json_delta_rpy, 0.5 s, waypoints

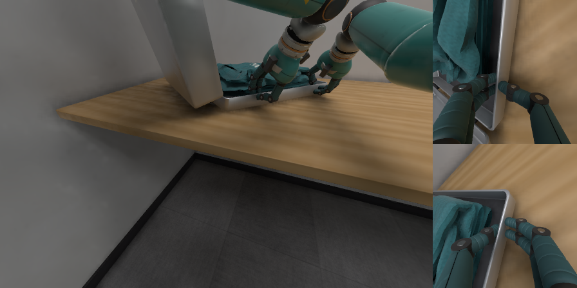R 803 -265 31, 66 -10 -74, -56 -73 -40, 4, tips 0 -14 144, 12 7 146, -12 7 146. L 651 -50 32, 48 25 -84, -66 -52 -53, 0, tips 0 -3 139, 12 -17 147, -12 -17 148. Base. Head 8 34. Camera 189 12 170, 82 12 -56, 14 -99 0

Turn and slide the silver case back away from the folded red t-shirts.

{"right": {"position": {"x": 4.8, "y": 7.0, "z": -0.8}, "rotation": {"roll": 0.8, "pitch": -1.0, "yaw": 1.5}, "grip": 0.00, "thumb": {"thumb_x": 0.0, "thumb_y": 25.4, "thumb_z": -14.9}, "index": {"index_x": 0.0, "index_y": -25.2, "index_z": -12.6}, "middle": {"middle_x": 0.0, "middle_y": -23.7, "middle_z": -12.3}}, "left": {"position": {"x": -3.2, "y": 1.6, "z": -0.5}, "rotation": {"roll": 0.2, "pitch": 0.1, "yaw": 0.5}, "thumb": {"thumb_x": 0.0, "thumb_y": -15.1, "thumb_z": -10.0}, "index": {"index_x": 0.0, "index_y": 25.0, "index_z": -12.9}, "middle": {"middle_x": 0.0, "middle_y": 27.8, "middle_z": -14.0}}, "base": {"forward": 1.7, "left": -12.4, "turn_left": 1.3}, "head": {"pan": 0.1, "tilt": 0.0}}
